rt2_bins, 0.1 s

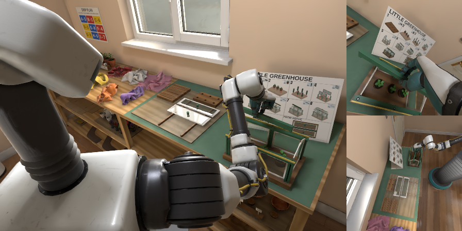R 530 -467 1003, 0 0 -100, 68 -74 0, 6, tips 15 36 124, 24 57 126, 6 57 126, -10 42 56, -22 42 51. Base. Camera -203 -196 1555, 81 8 -58, 1 -99 -13

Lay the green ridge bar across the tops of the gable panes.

0 121 121 123 127 127 133 255 128 128 128 128 128 128 128 128 128 128 128 128 128 128 128 128 128 128
